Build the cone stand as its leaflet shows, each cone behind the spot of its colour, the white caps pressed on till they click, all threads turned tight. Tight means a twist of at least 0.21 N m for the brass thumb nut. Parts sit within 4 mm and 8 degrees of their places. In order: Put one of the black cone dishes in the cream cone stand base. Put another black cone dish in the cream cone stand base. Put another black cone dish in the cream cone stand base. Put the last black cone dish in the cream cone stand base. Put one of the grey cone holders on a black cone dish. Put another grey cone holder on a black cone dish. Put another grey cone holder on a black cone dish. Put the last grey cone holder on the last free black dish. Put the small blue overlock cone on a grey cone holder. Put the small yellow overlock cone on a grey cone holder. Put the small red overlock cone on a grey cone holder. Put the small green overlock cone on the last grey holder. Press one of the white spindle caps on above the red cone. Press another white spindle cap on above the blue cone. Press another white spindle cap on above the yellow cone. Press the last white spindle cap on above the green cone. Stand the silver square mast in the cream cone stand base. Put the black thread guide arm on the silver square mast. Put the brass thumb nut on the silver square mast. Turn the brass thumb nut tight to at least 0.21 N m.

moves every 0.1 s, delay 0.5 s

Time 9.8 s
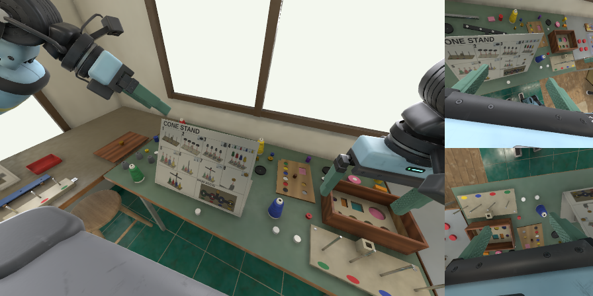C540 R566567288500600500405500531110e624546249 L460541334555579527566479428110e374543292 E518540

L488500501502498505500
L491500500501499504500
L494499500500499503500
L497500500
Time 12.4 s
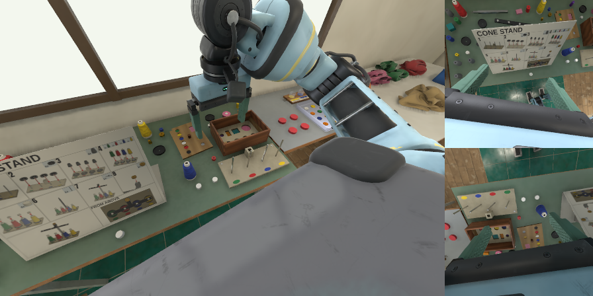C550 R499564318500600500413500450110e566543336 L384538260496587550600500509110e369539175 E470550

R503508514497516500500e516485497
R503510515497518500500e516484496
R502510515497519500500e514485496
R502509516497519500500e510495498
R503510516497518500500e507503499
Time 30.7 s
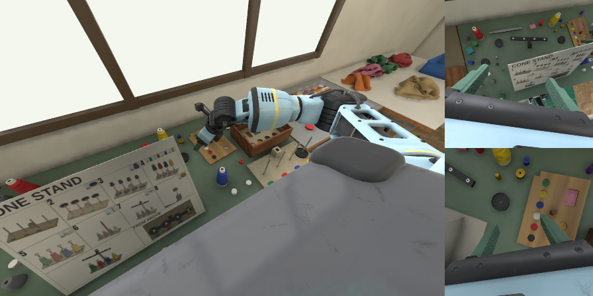C550 R474616353456587522544500590078e576561333 L384538260495587550600500509110e369539175 E470550

R500514501
hold
R500500500
hold
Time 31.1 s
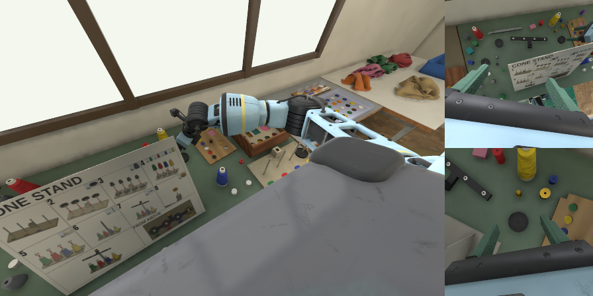C550 R454622352453587517535500594078e556566333 L384538260496587550600500509110e369539175 E470550

R500502499
R501511498
R501521497e498507498
R501524498
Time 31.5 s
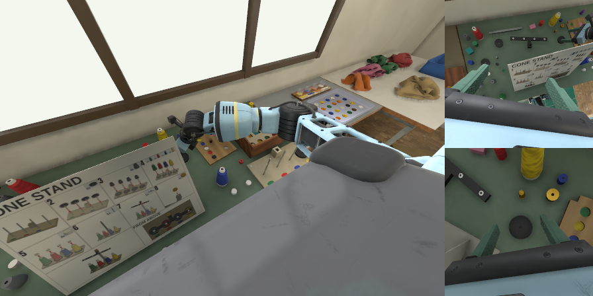C550 R451628352453587517534500594078e553569332 L384538260496587550600500509110e369539175 E470550

R500522499500500500460
R500514500499499500460
R500506500500500500460
R500501500500500500460
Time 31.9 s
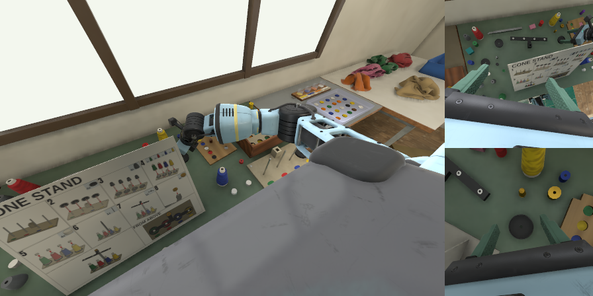C550 R451632351453587517534500594078e553570332 L384538260496587550600500509110e369539175 E470550

R501501499500500500490
R501501500500500500490
R500501500500500500490
hold
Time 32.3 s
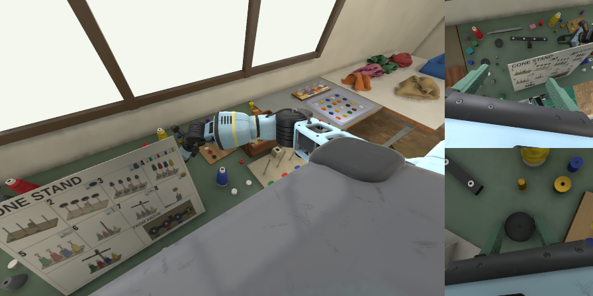C550 R451639351453587517534500594058e552574331 L384538260496587550600500509110e369539175 E470550

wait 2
R501490500
R503477501
R512463504500502500500
R524460505500504500500
R537468507500506500500
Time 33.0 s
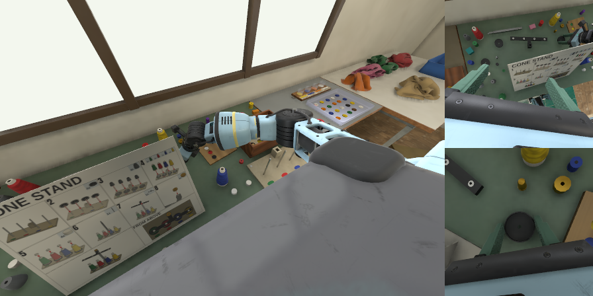C550 R451639351453586517534500594057e553574331 L384538260496587550600500509110e369539175 E470550

R546479509500508499500e542484502
R550486509500509499500
R552489508500509500500
R553491507500508500500
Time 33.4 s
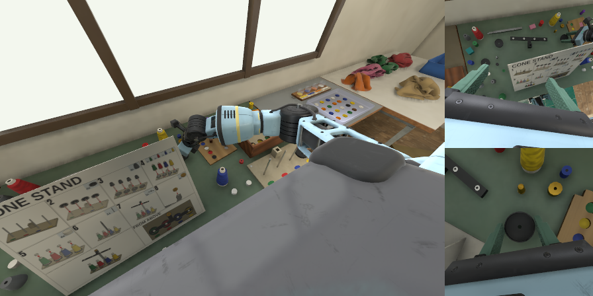C550 R454630351453586518535500594057e556570332 L384538260496587550600500509110e369539175 E470550

R554492506499508500500
R553491504499509500500
R553491502500509500500e545485481
R553491501500509499500e543483479
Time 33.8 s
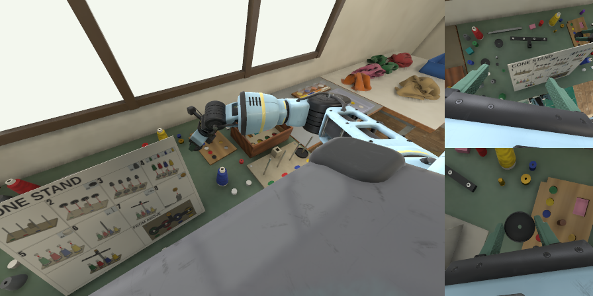C550 R472619355456587523546500589057e574563333 L384538260496587550600500509110e369539175 E470550

R553491500500509499500
R553492498500508499500
R553491497500508500500
R553491495500508500500
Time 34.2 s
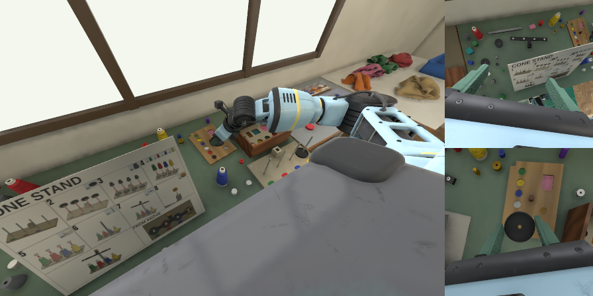C550 R496615357458586528557501582057e595559327 L384538260496587550600500509110e369539175 E470550

R553491494500509500500
R552491493500509500500
R553492491499508499500
R552492490499508499500
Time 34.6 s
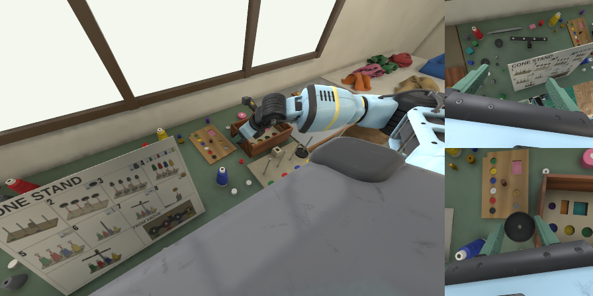C550 R519612357463587534567500574057e613552317 L384538260496587550600500509110e369539175 E470550

R551492489500508500500e522483453
R550492489500508500500
R546493489500507500500
R533497492500505500500
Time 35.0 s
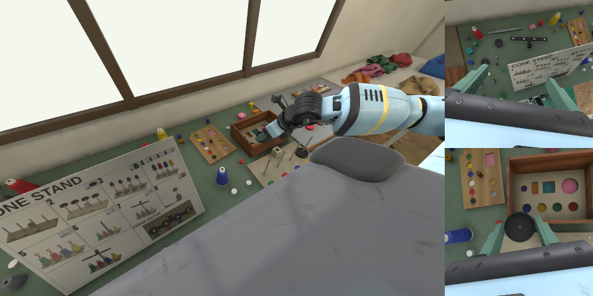C550 R543608355468586539577500564057e629544300 L384538260496587550600500509110e369539175 E470550

R519502496
R508503499
R502502500500501500500
hold
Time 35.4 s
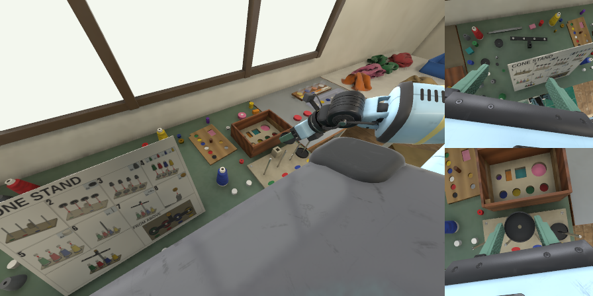C550 R566604350473587542584500554057e639536280 L384538259496587550600500509110e369539175 E470550

hold
R500504500
R501509500
R501510500
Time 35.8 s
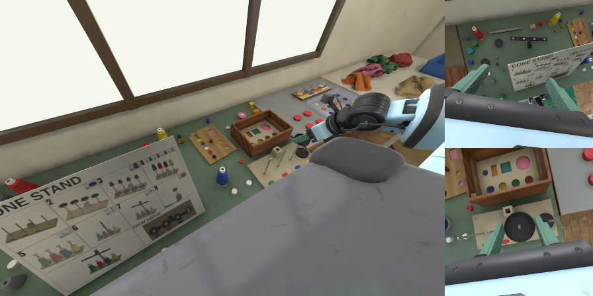C550 R575603348474587543586500551057e641532271 L384538259496587550600500509110e369539175 E470550

R500507500
R500507500
R500510500
R500520501
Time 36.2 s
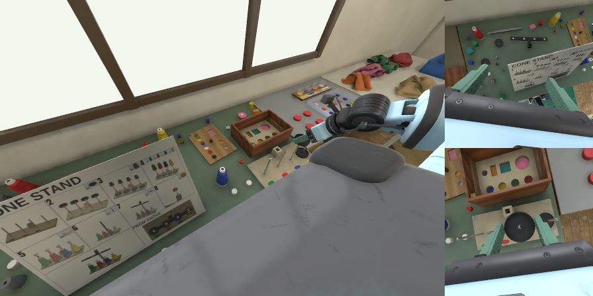C550 R576604348475586543587500550057e641532271 L384538259496587550600500509110e369539175 E470550

R499531501
R500540500
R500544500
R500540500
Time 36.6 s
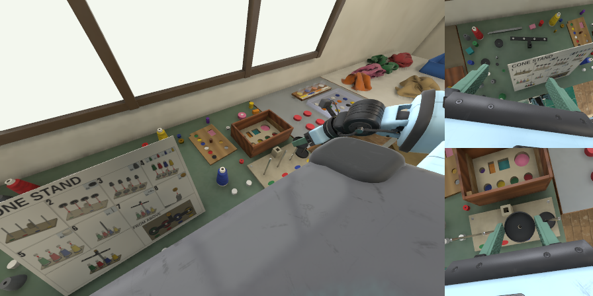C550 R576608348475587543587500550057e640532272 L384538259496587550600500509110e369539175 E470550

R500532500
R500521499
R500513499
R500506500
